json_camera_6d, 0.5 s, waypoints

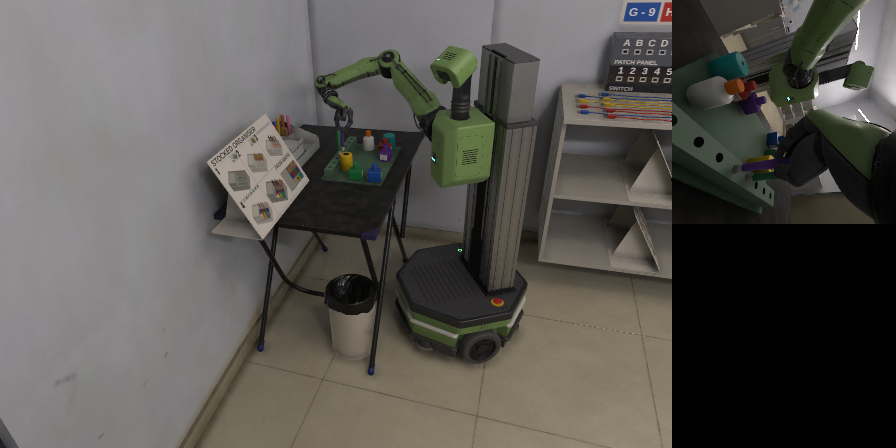R 23 -379 2106, -11 98 -14, 85 2 -53, 8, tips 15 36 124, 24 58 125, 6 61 125, -10 40 63. Base. Camera 1628, -6 -85 -53
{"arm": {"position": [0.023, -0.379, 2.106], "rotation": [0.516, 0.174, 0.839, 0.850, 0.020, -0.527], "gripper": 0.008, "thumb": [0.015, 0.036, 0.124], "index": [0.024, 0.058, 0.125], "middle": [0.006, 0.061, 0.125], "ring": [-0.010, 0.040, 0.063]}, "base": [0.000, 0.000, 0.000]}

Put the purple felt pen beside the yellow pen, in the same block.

{"arm": {"position": [0.022, -0.409, 2.087], "rotation": [0.568, 0.201, 0.798, 0.805, 0.067, -0.589], "gripper": 0.000, "thumb": [0.016, 0.043, 0.122], "index": [0.023, 0.055, 0.124], "middle": [0.006, 0.058, 0.124], "ring": [-0.010, 0.041, 0.058]}, "base": [0.000, 0.000, 0.000]}
